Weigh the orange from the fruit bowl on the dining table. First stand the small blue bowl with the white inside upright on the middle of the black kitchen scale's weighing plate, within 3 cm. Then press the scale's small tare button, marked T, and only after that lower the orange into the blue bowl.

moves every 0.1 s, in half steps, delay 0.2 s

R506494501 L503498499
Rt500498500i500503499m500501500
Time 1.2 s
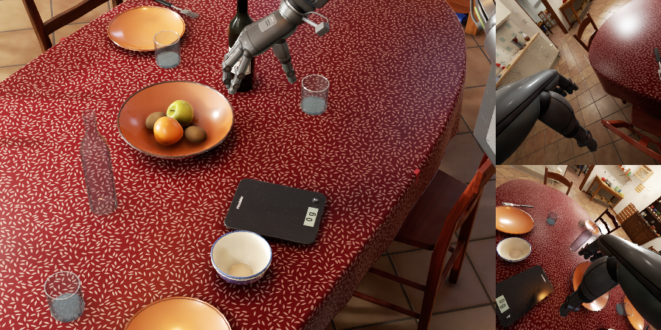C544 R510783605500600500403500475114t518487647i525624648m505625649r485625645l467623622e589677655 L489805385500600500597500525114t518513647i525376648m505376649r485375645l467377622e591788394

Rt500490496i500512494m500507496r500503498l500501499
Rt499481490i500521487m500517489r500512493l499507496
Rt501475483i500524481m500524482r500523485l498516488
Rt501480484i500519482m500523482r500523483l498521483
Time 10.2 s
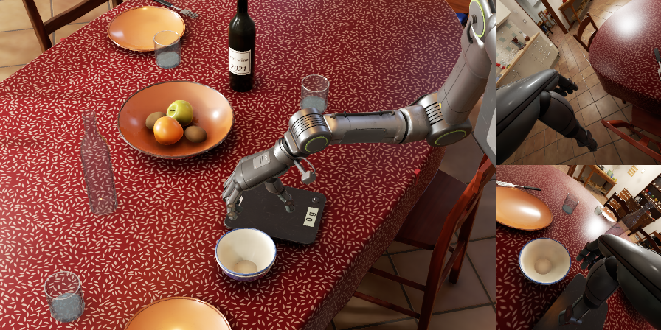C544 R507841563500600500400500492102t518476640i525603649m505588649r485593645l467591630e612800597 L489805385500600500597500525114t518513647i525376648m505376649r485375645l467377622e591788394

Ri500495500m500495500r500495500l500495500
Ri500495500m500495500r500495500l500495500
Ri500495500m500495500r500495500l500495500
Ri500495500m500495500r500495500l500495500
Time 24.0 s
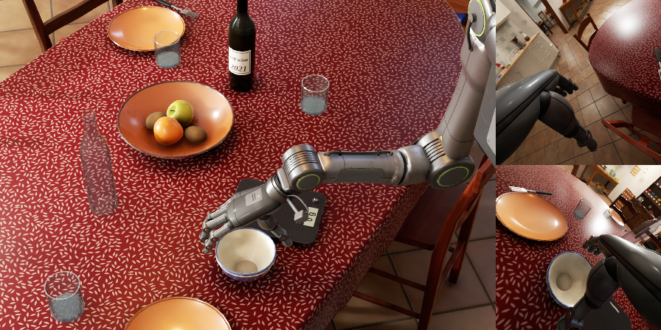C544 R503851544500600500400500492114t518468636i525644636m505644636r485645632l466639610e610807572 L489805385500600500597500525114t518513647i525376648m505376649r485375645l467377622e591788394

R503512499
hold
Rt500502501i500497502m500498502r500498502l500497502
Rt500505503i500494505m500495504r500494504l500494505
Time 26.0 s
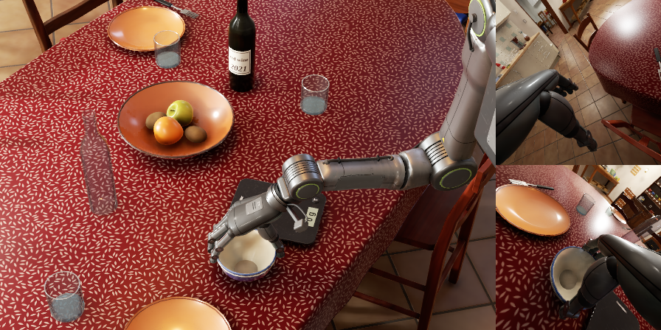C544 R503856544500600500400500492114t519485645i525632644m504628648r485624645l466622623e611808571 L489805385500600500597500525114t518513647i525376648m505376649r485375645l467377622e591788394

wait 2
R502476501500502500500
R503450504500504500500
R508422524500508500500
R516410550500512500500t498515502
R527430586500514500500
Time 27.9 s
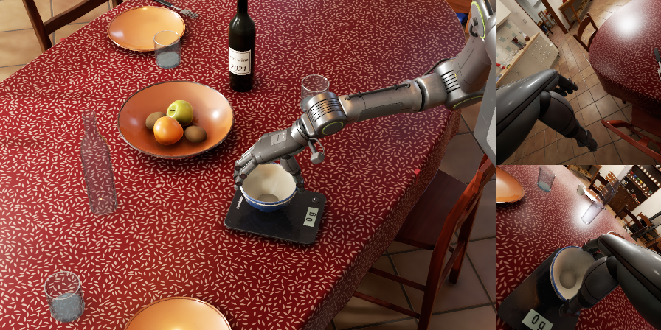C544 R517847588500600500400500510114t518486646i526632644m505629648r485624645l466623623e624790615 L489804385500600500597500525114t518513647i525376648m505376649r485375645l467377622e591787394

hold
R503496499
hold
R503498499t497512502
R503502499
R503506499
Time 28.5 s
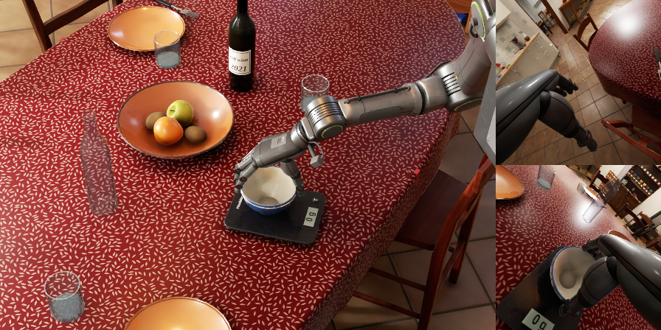C544 R517849588500600500400500510114t518486646i526632644m505629648r485623645l466623623e624791614 L489804385500600500597500525114t518513647i525376648m505376649r485375645l467377622e590788394

R503508499
R501510498
R501508498
R503496499
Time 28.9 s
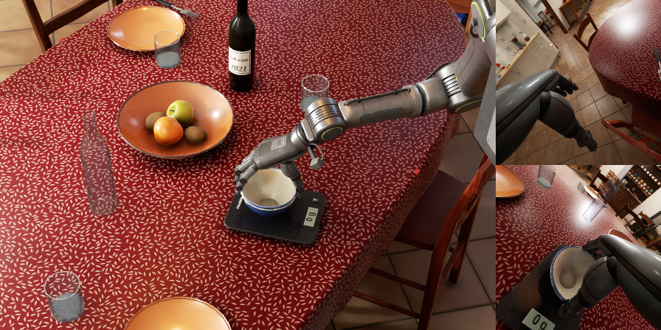C544 R517851588500600500400500510114t518486646i526632644m505629648r485623645l466623623e625791614 L489805385500600500597500525114t518513647i525376648m505376649r485375645l467377622e591788394

hold
Rt499511502r501499500
hold
R503496499
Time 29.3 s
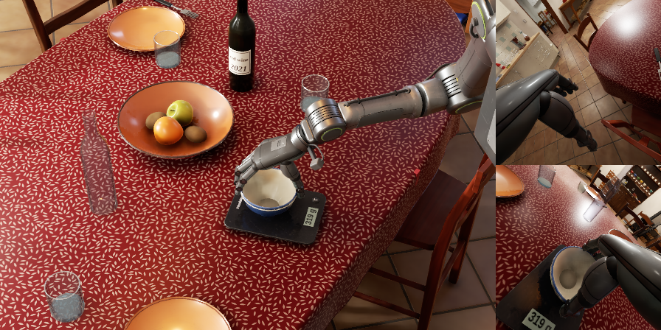C544 R517851588500600500400500510114t517486646i526632644m505628648r485623645l466623623e625791613 L489805385500600500597500525114t518513647i525376648m505376649r485375645l467377622e591788394

hold
R503498499t499510502i499490503m501489502r500499500
Rt499504501i499496502m500495501
Rt499500500i500501500m500501500r500501500
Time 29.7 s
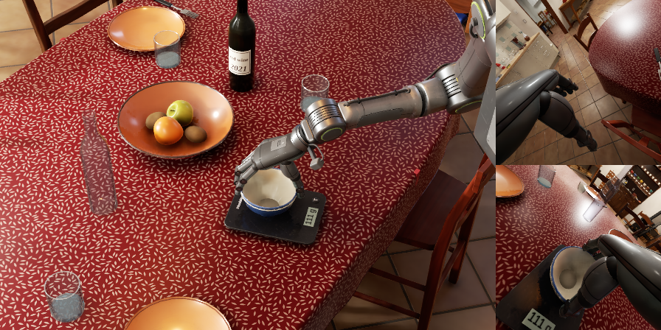C544 R517851588500600500400500510114t518486646i526632644m505628648r485623645l466623623e625791613 L489804385500600500597500525114t518513647i525376648m505376649r485375645l467377622e591788394

Rt500499500
Rt500500499i500500499m500501499r500502500l500501499
Rt500500499i500500499r500501499l500502499
Rt500499499i500502498m500502498r500503498l500503498
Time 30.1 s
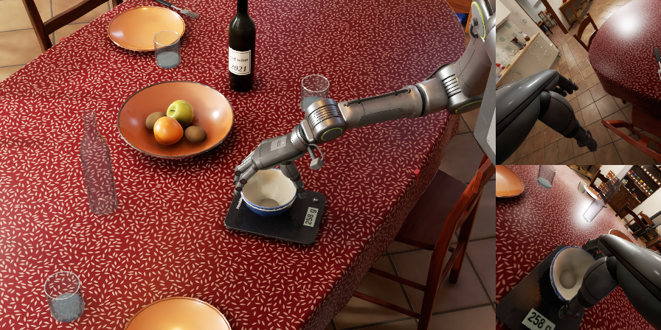C544 R517851588500600500400500510114t518483645i526634643m504630648r485624645l466623623e625791613 L489805385500600500597500525114t518513647i525376648m505376649r485375645l467377622e591788394

Rt500493496i500506495m500507495r500508496l500507495
Rt504489494i499509493m500510492r500514491l500512491
Rt499489495i499509494m500509493r500510493l500511492
Rt499494497i499505497r500508494
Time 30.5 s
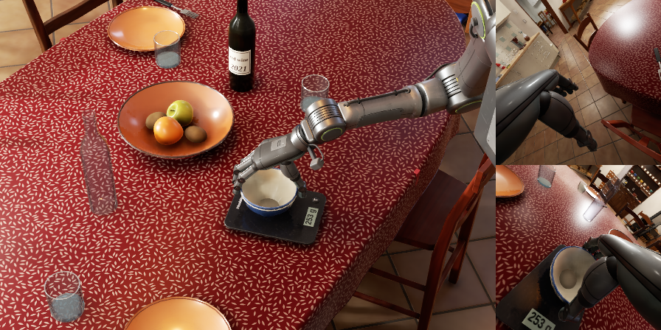C544 R517851588500600500400500510114t518479642i526638639m504635644r485630642l467624621e625791613 L489805385500600500597500525114t518513647i525376648m505376649r485375645l467377622e591788394

Rt496497498i500501500r500505497
Rt498499499i500498502l500504497
Rt500500499i500497502l499504497
Ri500497502l499505496
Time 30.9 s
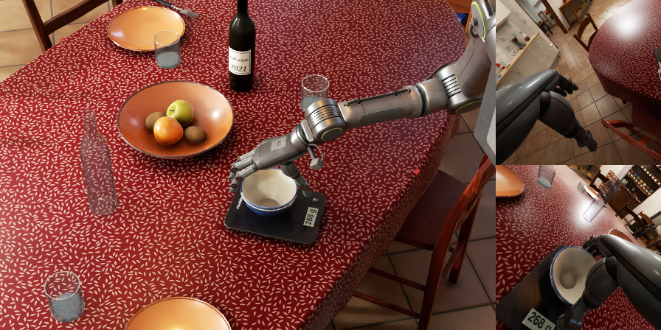C544 R517851588500600500400500510114t517471638i525644635m504642639r485641634l468632616e625791613 L489805385500600500597500525114t518513647i525376648m505376649r485375645l467377622e591788394

Rt501500499m500499500l499504496
hold
hold
R501476498
R505452498
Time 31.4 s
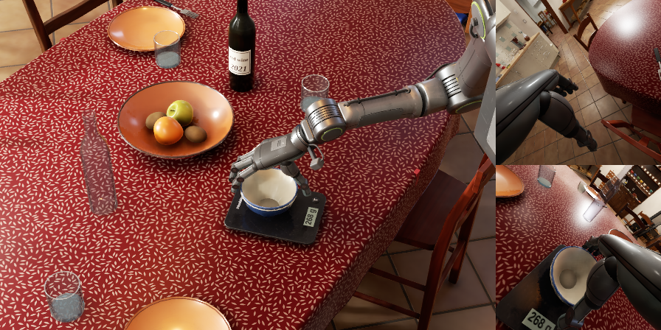C544 R517851588500600500400500510114t517471637i525641638m504641638r485642634l467636613e625791613 L489805385500600500597500525114t518513647i525376648m505376649r485375645l467377622e591788394

R522430504501500503500
R546424511502500505500
R579442520502500510500
R605468526502500514500
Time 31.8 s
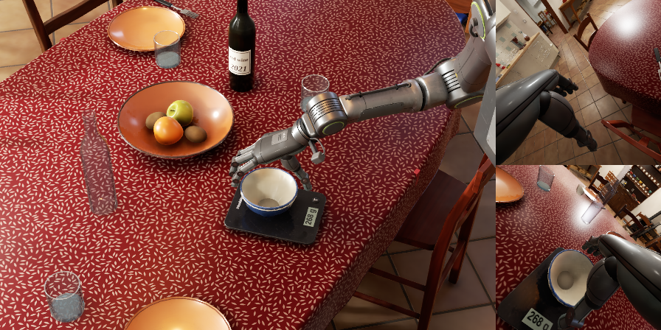C544 R518845588500600500400500510114t517471637i525641638m504641638r485642634l467635613e625789617 L489805385500600500597500525114t518513647i525376648m505376649r485375645l467377622e591788394

R619488530501500516500
R613496528501500516500
R591496524501500512500
R566498516500500509500
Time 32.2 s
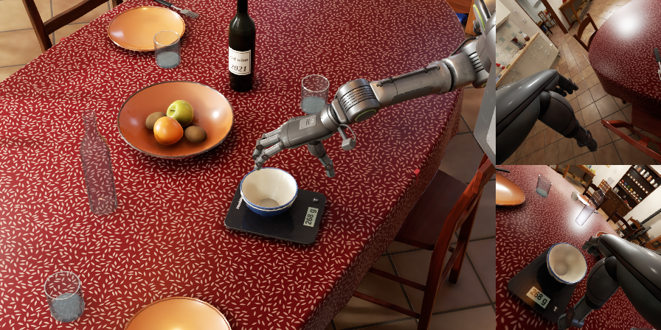C544 R533837593492600501401492510114t517471637i525641638m504641638r485642634l467635613e642779624 L489804385500600500597500525114t518513647i525376648m505376649r485375645l467377622e591788394

R536500508
hold
hold
R504498500
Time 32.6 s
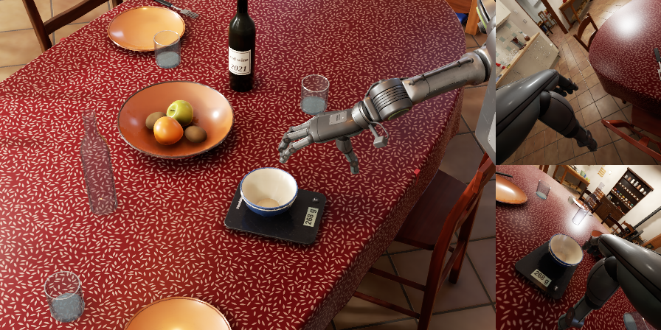C544 R545837596486599502402486510114t517471637i525641638m504641638r485642634l467635613e657772626 L489804385500600500597500525114t518513647i525376648m505376649r485375645l467377622e590787394

hold
Rt501500500
Rt522513506i501505497m500503500
Rt556543505i503513493m500512499r499506498l498503497
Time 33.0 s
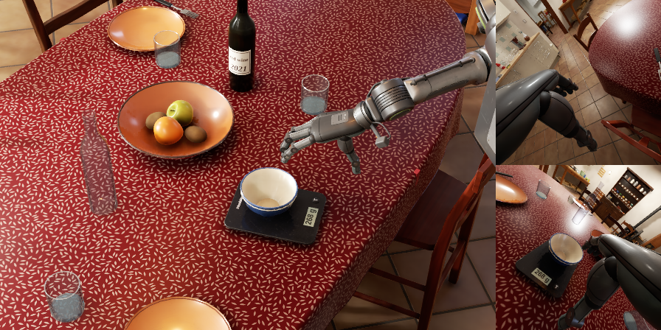C544 R546837596486599502402486510114t517471637i525641638m504641638r485642634l467635613e658772626 L489805385500600500597500525114t518513647i525376648m505376649r485375645l467377622e590787394

Rt573579488i505516490m501529492r497513495l495504497
Rt553603463i505517487m501534485r495523488l490508492
Rt504605450i503512490m501523488r495521487l488509490
Rt476573462i502511490l491505494
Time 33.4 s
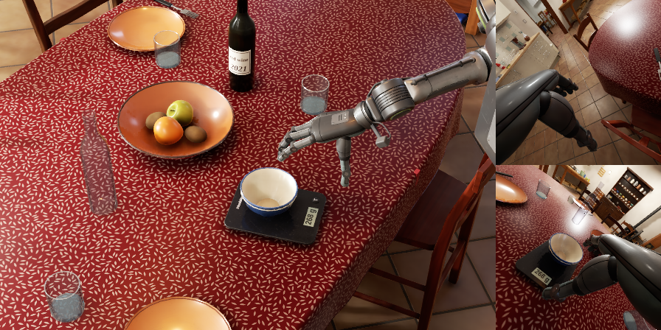C544 R546837596486599502402486510114t574512641i528653631m504657637r484649632l466636613e658772626 L489805385500600500597500525114t518513647i525376648m505376649r485375645l467377622e590787394

Rt471538481m500503497r499506494l495504495
Rt486508498i497493507m499493506r500502498
Rt492486511i489455530m499449525r500479515l499494504
Rt486467517i489417534m500393508r504417522l506452518
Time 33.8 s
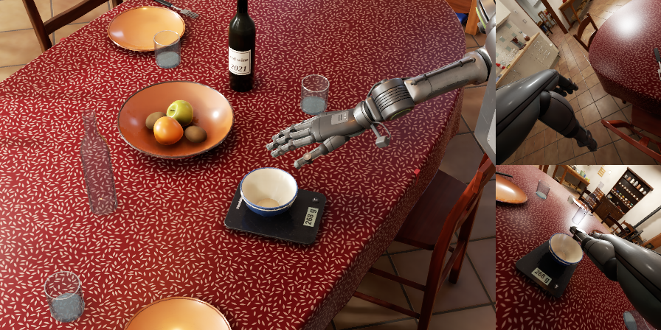C544 R546837596486599502402486510038t576619589i531668618m505680624r479670619l454642607e658772626 L489805385500600500597500525114t518513647i525376648m505376649r485375645l467377622e590787394

Rt472453511i494408518m502389462r508384482l516413496
Rt461449495i499439502m503432441r508410442l518419461
Rm502479458r504463443l504457450
Rt485481494m501497486l506491468
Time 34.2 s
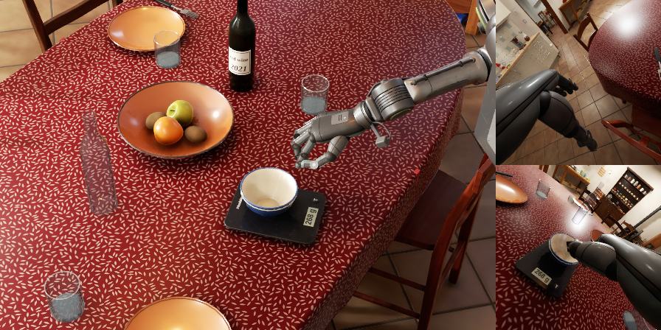C544 R546837596486599502401486510000t556590605i519589654m505572631r484584637l468589624e658772626 L489805385500600500597500525114t518513647i525376648m505376649r485375645l467377622e590787394

Rt495496497m500499496r500500493l504499492
R501502498t497497498i501494498l502500496
R501516498l501500497
R501536498
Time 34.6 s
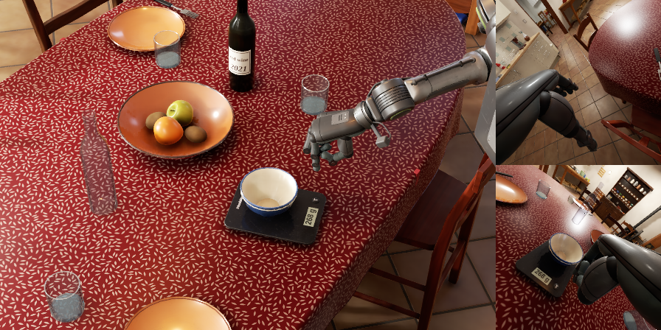C544 R546837596486599502402486510000t528555597i520563650m507552589r488547579l473546574e658772626 L489804385500600500597500525114t518513647i525376648m505376649r485375645l467377622e590787394

R500560500i500498499
R500574500i500498500
R501580498i500498500
R503576499
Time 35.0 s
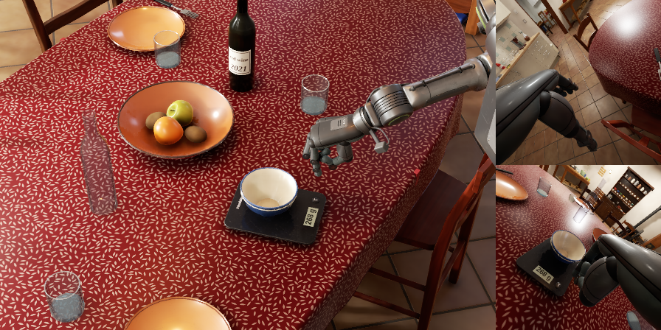C544 R546843596486599502401486510000t525552595i521557648m507552588r488548578l474546571e658775622 L489804385500600500597500525114t518513647i525376648m505376649r485375645l467377622e590787394

R503564499i500501500
R503546499
R503526499i500502501
hold
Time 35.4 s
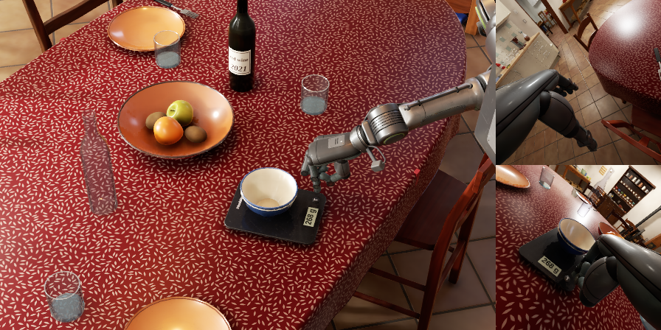C544 R545856596486599502401486510000t525552596i521555647m507552588r488548578l474546571e658782613 L489805385500600500597500525114t518513647i525376648m505376649r485375645l467377622e590787394

hold
Ri499502501
hold
hold
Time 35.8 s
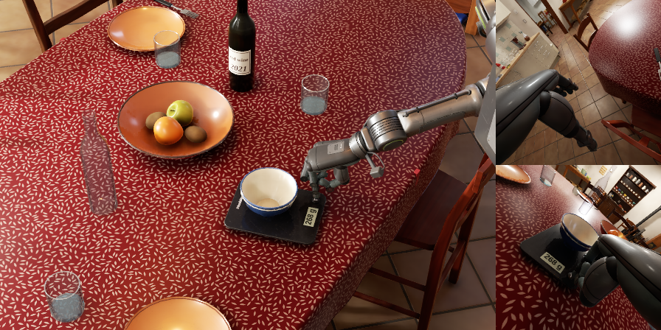C544 R545860596486599502402486510000t525552596i521555648m507552588r488548578l474546571e658783612 L489805385500600500597500525114t518513647i525376648m505376649r485375645l467377622e590787394

R503502499
R503506499
R503510499
R501510498
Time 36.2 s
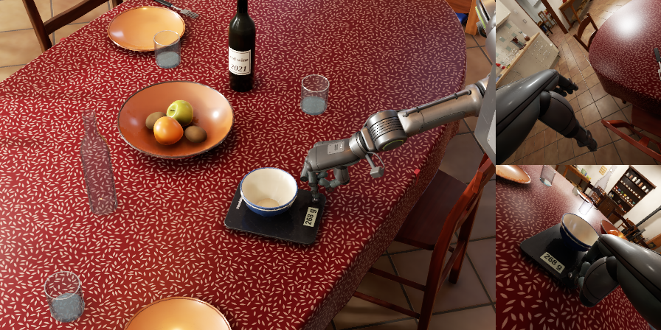C544 R545860596486599502402486510000t525552596i520557648m507552588r488548578l474546571e658783611 L489805385500600500597500525114t518513647i525376648m505376649r485375645l467377622e590787394

R501510498
R501510498i500499500
R503510499i500499500
R503498499
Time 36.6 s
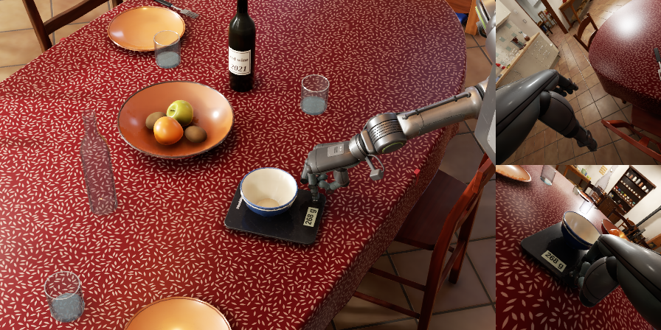C544 R545862596486599502402486510000t525552596i520557648m507552588r488548578l474546571e658784610 L489804385500600500597500525114t518513647i525376648m505376649r485375645l467377622e590787394

Ri500501500
R502498501
Ri500499500
Ri500502501
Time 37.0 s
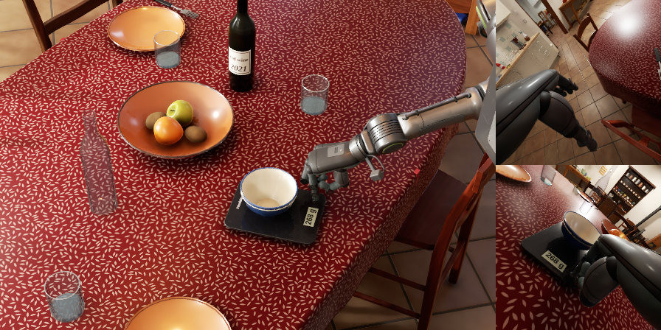C544 R545862596486599502402486510000t525552596i521557648m507552588r488548578l474546571e658784610 L489805385500600500597500525114t518513647i525376648m505376649r485375645l467377622e590787394

hold
R502492501i499500500
R502474501i499500500
R502450501
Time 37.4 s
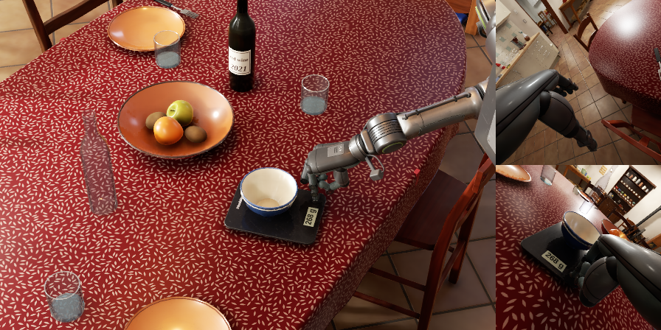C544 R545862596486599502402486510000t525552596i521557648m507552588r488548578l474546571e658784610 L489804385500600500597500525114t518513647i525376648m505376649r485375645l467377622e590787394

R501426498
R499408502498500499500
R491398505499504497500
R476402513498508495500
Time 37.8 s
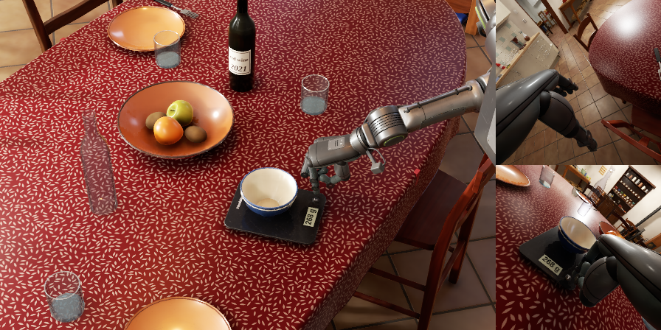C544 R545855596486599502402486510000t525552596i520557648m507552588r488548578l474546571e659781614 L489805385500600500597500525114t518513647i525376648m505376649r485375645l467377622e590787394

R459422520500516491500
R450446525498518490500
R456464523500518491500
R470476517499512493500
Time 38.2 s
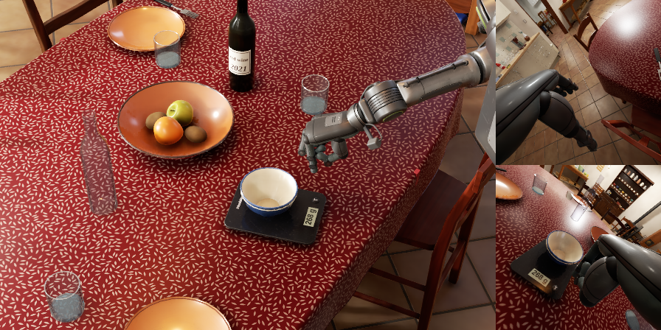C544 R542839598489599501402489515000t525552596i520557648m507552588r488548578l474546571e652773627 L489804385500600500597500525114t518513647i525376648m505376649r485375645l467377622e590787394

hold
hold
hold
hold
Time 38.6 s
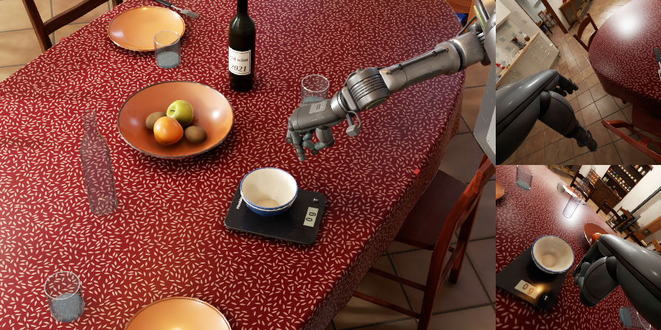C544 R536834602494600501403494523000t525552596i520557648m507552588r488548578l474546571e643771633 L488805385500600500597500525114t518513647i525376648m505376649r485375645l467377622e590787394

R500498500
Rt500501502i500503501
Rt499499518i499518504m500501510
Rt496481544i500541505m499514538
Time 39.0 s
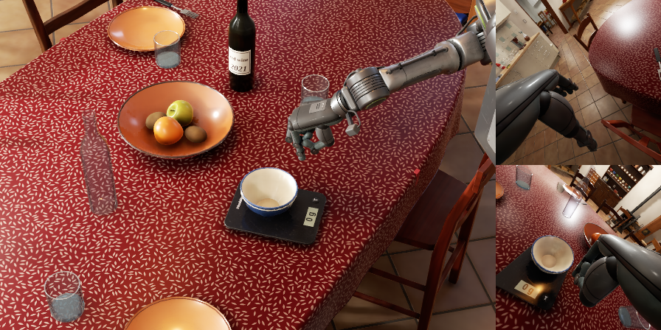C544 R536834602494600501403494523000t525552596i520557648m507552588r488548578l474546571e642771633 L489805385500600500597500525114t518513647i525376648m505376649r485375645l467377622e590787394

Rt494448548i503552501m499539554l501500500
Rt495443531i507549496m501562545
Rt497456508i505523497m501552521
Rt499480498i505516496m501531504
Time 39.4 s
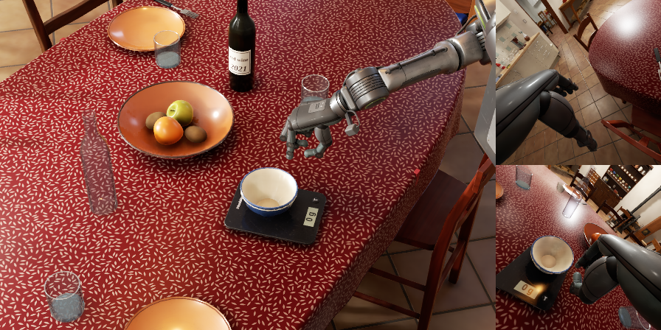C544 R535834602494600501403494523029t521533640i521595654m506565628r488548578l474546571e642771633 L489804385500600500597500525114t518513647i525376648m505376649r485375645l467377622e590787394

Rt499492498m501515500l501501500
hold
hold
hold
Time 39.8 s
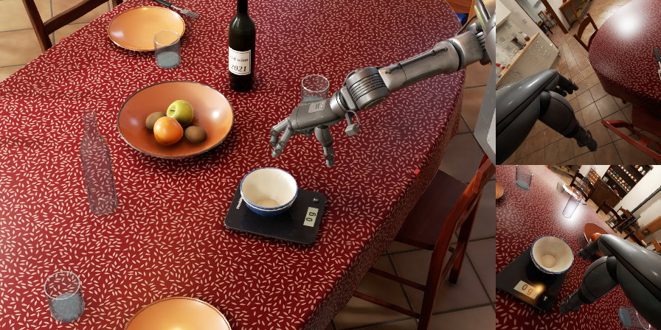C544 R535834602494600501403494523114t518489647i527620650m507620649r488548578l474546571e642771633 L489805385500600500597500525114t518513647i525376648m505376649r485375645l467377622e590787394

Rm500501500
R497498501502502501500t500507501i501500500m500498500
R481498511501502503500t500510501i500496500m500494500
R457496524502504505500t500512501i500493500m500491500
R432494540502506505500t500505500i500493499m500490500
R411494551503508508500t500505500m500490500
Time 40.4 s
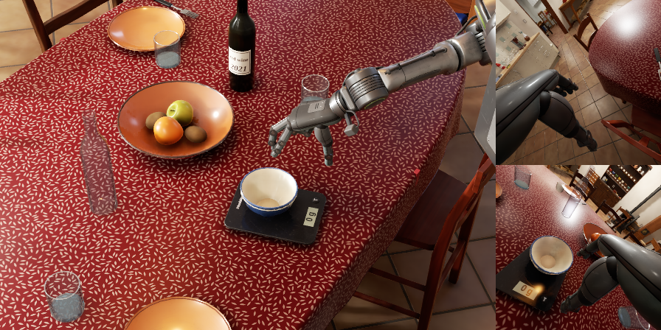C544 R534834602493600502403493524108t518494648i528617651m508622649r488548578l475547571e641771633 L489804385500600500597500525114t518513647i525376648m505376649r485375645l467377622e590787394

R399494558505510509500t500504500i500501499m500495500
R395492561504510511500t500503500i500499499m500496500
R394490560504510511500t500503500i500500499m500499500
R394490560506510512500t500501500i500501500
